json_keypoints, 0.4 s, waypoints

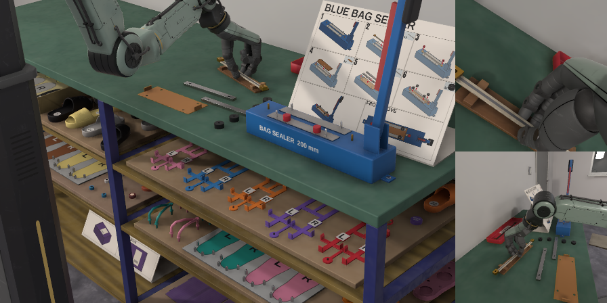R 670 117 25, 0 0 -100, 97 -25 0, 7, tips 20 42 149, 31 69 150, 8 68 150, -13 48 75. Base. Camera -673 -1318 795, 59 66 -46, 73 -68 -5
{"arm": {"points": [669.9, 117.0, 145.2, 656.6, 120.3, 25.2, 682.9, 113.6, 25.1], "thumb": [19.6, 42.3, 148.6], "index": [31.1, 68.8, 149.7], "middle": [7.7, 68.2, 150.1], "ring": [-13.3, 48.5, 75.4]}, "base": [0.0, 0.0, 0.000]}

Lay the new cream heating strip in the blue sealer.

{"arm": {"points": [666.5, 108.2, 178.5, 656.8, 110.6, 58.5, 676.2, 105.8, 58.5], "thumb": [20.4, 54.1, 145.0], "index": [30.3, 63.8, 147.9], "middle": [7.4, 63.0, 147.8], "ring": [-13.3, 49.0, 71.4]}, "base": [0.1, 0.0, 0.000]}
